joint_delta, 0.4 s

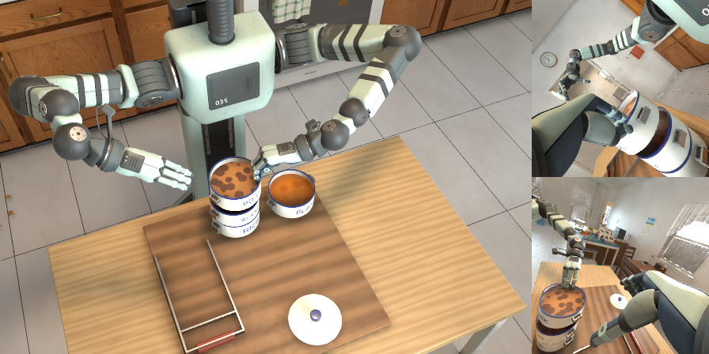R joints 154 66 59 93 55 -57 -63, 432 -250 348, -18 50 -85, 75 63 21, 81, tips 13 -10 103, 18 89 104, 3 90 105, -11 90 102. L joints 121 39 60 113 -1 -34 -85, 390 -34 196, -9 -48 -87, 18 86 -48, 0, tips 14 -34 103, 18 -44 106, 6 -43 104, -10 -47 102. Torso joints 695. Base. Camera 1158 -342 1239, -56 24 -79, 38 92 1

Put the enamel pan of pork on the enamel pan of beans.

R501498500498501498500500 L495505502506499505494500t502468481i497523488m498510494r500504498 T498 B500500500
